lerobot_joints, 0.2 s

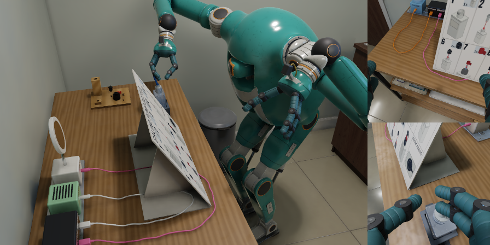R joints 92 96 -59 143 79 -36 117, 438 -109 969, 44 63 -64, 82 -57 0, 16, tips 0 -17 146, 12 16 147, -12 16 147. L joints 7 69 68 141 -102 94 -60, 393 434 1056, 79 4 -61, 3 -100 -3, 126, tips 0 75 145, 12 -74 147, -12 -74 147. Torso joints 388. Base. Camera 932 1006 1542, -39 -74 -55, -88 47 -2
{"right_j1.pos": 92.4, "right_j2.pos": 95.9, "right_j3.pos": -59.2, "right_j4.pos": 143.0, "right_j5.pos": 78.9, "right_j6.pos": -36.3, "right_j7.pos": 116.8, "right_grip.pos": 13, "right_thumb_x.pos": 0.0, "right_thumb_y.pos": -17.3, "right_thumb_z.pos": 145.6, "right_index_x.pos": 11.5, "right_index_y.pos": 15.8, "right_index_z.pos": 146.6, "right_middle_x.pos": -11.5, "right_middle_y.pos": 15.8, "right_middle_z.pos": 146.6, "left_j1.pos": 7.0, "left_j2.pos": 68.6, "left_j3.pos": 67.7, "left_j4.pos": 140.5, "left_j5.pos": -101.9, "left_j6.pos": 93.8, "left_j7.pos": -59.7, "left_grip.pos": 100, "left_thumb_x.pos": 0.0, "left_thumb_y.pos": 75.1, "left_thumb_z.pos": 145.4, "left_index_x.pos": 11.5, "left_index_y.pos": -74.1, "left_index_z.pos": 146.5, "left_middle_x.pos": -11.5, "left_middle_y.pos": -74.1, "left_middle_z.pos": 146.5, "t1.pos": 388.0, "forward.pos": 0.0, "left.pos": 0.0, "turn_left.pos": 0.0}

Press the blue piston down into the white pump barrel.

{"right_j1.pos": 93.6, "right_j2.pos": 96.6, "right_j3.pos": -58.3, "right_j4.pos": 142.8, "right_j5.pos": 81.8, "right_j6.pos": -37.0, "right_j7.pos": 115.6, "right_grip.pos": 13, "right_thumb_x.pos": 0.0, "right_thumb_y.pos": -17.6, "right_thumb_z.pos": 145.8, "right_index_x.pos": 11.5, "right_index_y.pos": 16.1, "right_index_z.pos": 146.6, "right_middle_x.pos": -11.5, "right_middle_y.pos": 17.0, "right_middle_z.pos": 147.0, "left_j1.pos": 7.0, "left_j2.pos": 68.5, "left_j3.pos": 67.7, "left_j4.pos": 140.5, "left_j5.pos": -101.9, "left_j6.pos": 93.8, "left_j7.pos": -59.7, "left_grip.pos": 100, "left_thumb_x.pos": 0.0, "left_thumb_y.pos": 75.2, "left_thumb_z.pos": 145.4, "left_index_x.pos": 11.5, "left_index_y.pos": -74.1, "left_index_z.pos": 146.5, "left_middle_x.pos": -11.5, "left_middle_y.pos": -74.1, "left_middle_z.pos": 146.5, "t1.pos": 388.0, "forward.pos": 0.0, "left.pos": 0.0, "turn_left.pos": 0.0}
